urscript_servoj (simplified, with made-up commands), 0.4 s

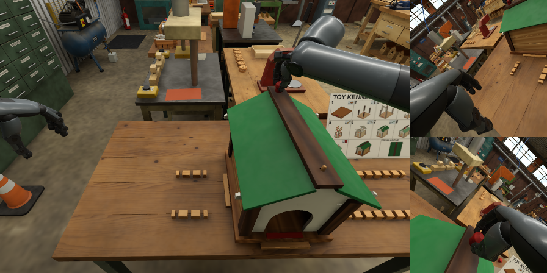R joints 80 66 -73 89 65 -58 48, 735 -251 387, 10 -3 -99, 99 1 10, 20, tips 16 31 123, 25 67 124, 6 68 124, -14 61 121. L joints 39 130 -41 127 127 -37 -11, 468 385 382, 1 0 -100, -91 41 -1, 68, tips 16 -5 124, 27 -88 125, 6 -89 125, -16 -89 121. Torso joints 769. Base. Head 0 43. Camera 128 1 710, 73 0 -68, 0 -100 0
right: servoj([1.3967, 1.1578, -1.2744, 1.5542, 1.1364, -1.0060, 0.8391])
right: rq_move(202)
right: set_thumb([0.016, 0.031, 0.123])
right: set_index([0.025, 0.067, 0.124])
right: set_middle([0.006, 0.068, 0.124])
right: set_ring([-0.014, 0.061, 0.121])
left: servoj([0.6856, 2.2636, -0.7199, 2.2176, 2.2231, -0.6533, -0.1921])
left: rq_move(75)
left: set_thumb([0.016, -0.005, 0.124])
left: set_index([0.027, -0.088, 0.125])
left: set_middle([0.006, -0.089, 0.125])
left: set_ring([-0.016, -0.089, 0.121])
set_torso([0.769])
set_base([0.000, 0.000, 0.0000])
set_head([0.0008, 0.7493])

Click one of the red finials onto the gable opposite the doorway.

right: servoj([1.3614, 1.1243, -1.2945, 1.5205, 1.1185, -0.9729, 0.8415])
right: rq_move(242)
right: set_thumb([0.022, 0.071, 0.102])
right: set_index([0.023, 0.044, 0.115])
right: set_middle([0.006, 0.053, 0.119])
left: servoj([0.6849, 2.2632, -0.7204, 2.2181, 2.2225, -0.6525, -0.1921])
left: rq_move(74)
left: set_index([0.028, -0.088, 0.125])
left: set_ring([-0.017, -0.089, 0.121])
set_torso([0.768])
set_base([0.000, 0.000, 0.0004])
